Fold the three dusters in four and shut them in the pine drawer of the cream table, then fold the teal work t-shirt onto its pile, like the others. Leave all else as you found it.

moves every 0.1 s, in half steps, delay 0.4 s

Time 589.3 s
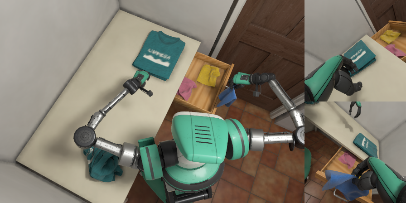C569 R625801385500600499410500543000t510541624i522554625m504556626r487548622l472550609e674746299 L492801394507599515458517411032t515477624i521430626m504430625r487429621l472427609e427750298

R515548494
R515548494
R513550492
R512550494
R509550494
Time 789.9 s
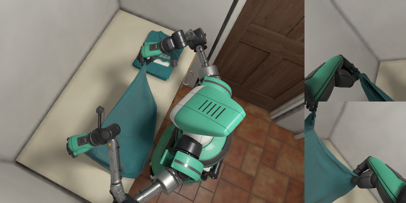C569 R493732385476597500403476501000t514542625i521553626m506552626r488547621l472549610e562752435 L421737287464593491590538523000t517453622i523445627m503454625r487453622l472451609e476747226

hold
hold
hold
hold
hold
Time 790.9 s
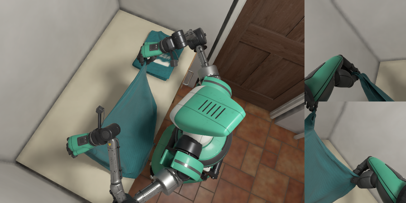C569 R493732385476597500403476501000t514542625i521553626m506552626r488547621l472549610e562752434 L421737287464593491590538523000t517453622i523445627m503454625r487453622l472451609e476746226

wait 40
R490502503 L493500502
R475506506500502503500 L482502504500502500500
R460512510500504503500 L470504507499504502500
R450516513500506503500 L463506510499506502500
R446520515500506503500 L462506511500506503500
R448520516501504506500 L462508511500506503500
R451522516501504506500 L462508511
R451522519501506506500 L463508512500504503500
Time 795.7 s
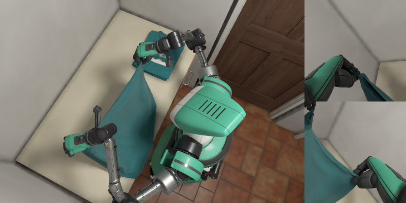C569 R487734386475597501403475503000t514542625i521553626m506552626r488547621l472549610e561753434 L416737288463592491590538521000t516453622i523445627m503454625r487453622l472451609e476747227

R451524519501506506500 L464510515500506503500
R453524520501506506500 L464512515500506503500
R454524521 L464512515500506503500
R457526520500504503500 L465512516e496498509
R457528520501506506500 L465512516500504503500
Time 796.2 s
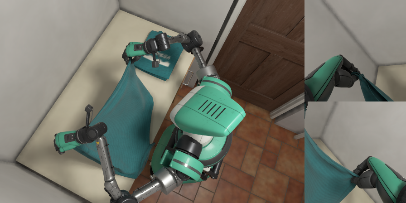C569 R473740391471596502405471507000t514542625i521553626m506552626r488547621l472549610e557756433 L406740291461592493590540517000t516452622i523445627m503454625r487453622l472451609e474748230

R457528520501506506500e496512499 L467512518500506503500
R459530522501504506500e494512498 L467518518
R459532522499504504500e496514499 L468518516500504503500
R459534522500506503500 L467520518500506503500
R460534523502506504500 L467520518500506503500
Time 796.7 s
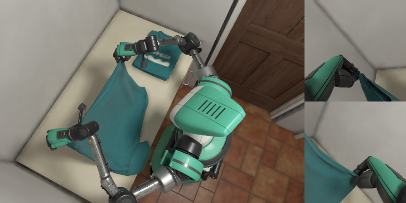C569 R461747397468595504406468512000t514542625i521553626m506552626r488547621l472549610e554760433 L396743295459591494590541513000t516453622i523445627m503454625r487453622l472451609e472749233

R460536523501504506500 L467520518500504503500
R463536522501504506500 L470520517500504503500
R471530518500504503500 L476518515499504502500
R480520513500504503500 L483512510
R491510506 L491506506500502503500
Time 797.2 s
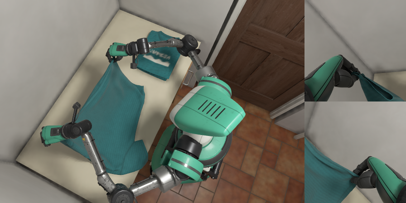C569 R451755402466594506407465515000t514542625i521553626m506552626r488547621l472549610e552764432 L388748300458591496590542509000t516453622i523445627m503454625r487453622l472451609e470750236

hold
R502498501
hold
hold
hold
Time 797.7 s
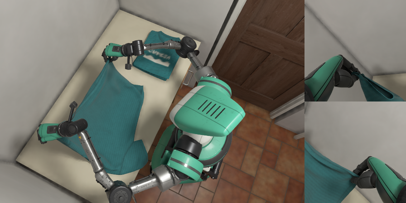C569 R443762406464593507409463518000t514542625i521553626m506552626r488547621l472549610e551768432 L382752303457590497590544506000t516453622i523445627m503454625r487453622l472451609e468752239

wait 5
R492506504502500501500 L495504504
R483514510500500503500 L487510510500502503500
R472524517501502506500 L477518518499504504500
R466530522501502508500 L472524521499504504500
R465534524501502508500 L469526522501504506500
R465536524502502507500 L470526520501504506500
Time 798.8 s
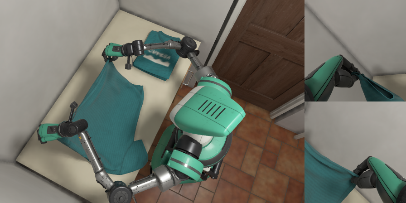C569 R443762407463593507409462518000t514542625i521553626m506552626r488547621l472549610e551768432 L381752303456590497589544506000t516453622i523445627m503454625r487453622l472451609e468752239

R465534524502502507500 L471528518500504507500
R465534524501502508500e495514496 L473528520500504507500e495506514
R466536522503502510500e495514496 L474530521501504506500
R468536523503504510500e495516494 L473528520501504506500
R468536523501504508500 L473530520500504507500
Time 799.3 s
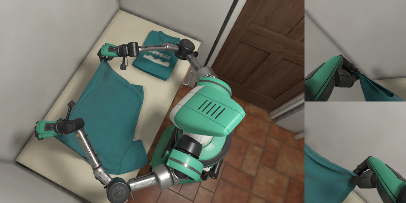C569 R435769412458591509411458519000t514542625i521553626m506552626r488547621l472549610e549772431 L375758308453588498588547504000t516453622i523445627m503454625r487453622l472451609e466755244

R468536523501502508500 L474530518501504508500
R469540522501502508500 L477534518501504506500
R468538523501502508500 L476530519501504506500
R468538523502502507500 L476532519500504507500
R469538522502502507500 L477532518501506506500
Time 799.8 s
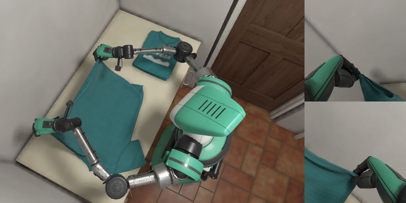C569 R424779419452587511415451520000t514542625i521553626m506552626r488547621l472549610e547776429 L366766314447585500585553500000t516453622i523445627m503454625r487453622l472451609e464757248

R470538520502502507500 L478534516501504506500
R470538520502502507500 L478534516501504506500
R470540523501502508500 L478538519501504506500
R470542523501502508500 L478536516501504506500
R472540521502502507500 L480538517501504506500
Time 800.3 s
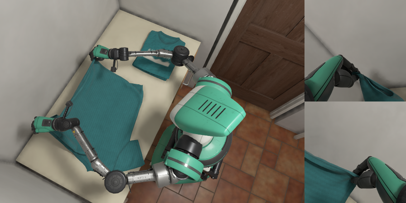C569 R415790425447584513419445520000t514542625i521553626m506552626r488547621l472549610e543782426 L359775319443582502582557497000t516453622i523445627m503454625r487453622l472451609e463761253

R472540521502502507500 L481538516501504506500
R472542521502502507500 L482540514501504506500
R474540521502502507500 L482538514501504506500
R480534517502502507500 L484532511502504504500
R486524512501502506500 L490522510500504503500
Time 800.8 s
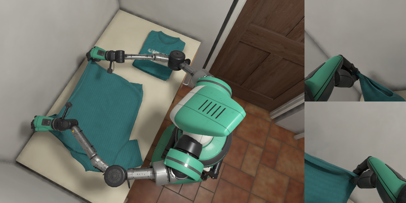C569 R408799430443580515422441521000t514542625i521553626m506552626r488547621l472549610e538786421 L354784323440580504580560495000t516453622i523445627m503454625r487453622l472451609e462766259

R492512507 L495510504
hold
L503498500
R501498498
hold
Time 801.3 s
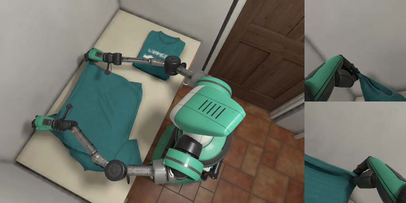C569 R400810436438577517426436521000t514542625i521553626m506552626r488547621l472549610e533789414 L348794327437577507577563492000t516453622i523445627m503454625r487453622l472451609e462771265

hold
hold
hold
hold
R500506500 L507506498e499498492
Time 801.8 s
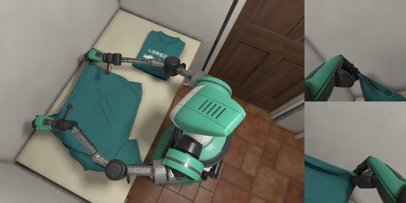C569 R400811436438577517426436521000t514542625i521553626m506552626r488547621l472549610e532789413 L348795327437577507577564492000t516453622i523445627m503454625r487453622l472451609e462771265

R502516501501502498500 L511516496e502502484
R503526500500502497500 L519528492502502501500e500510473
R503530500500502497500 L526534489
R506534499498502496500 L528538489500502500500
R507532500498502496500e503504500 L530534490499504502500
R509528502 L531532488
R510526500500502497500 L534532488500502500500
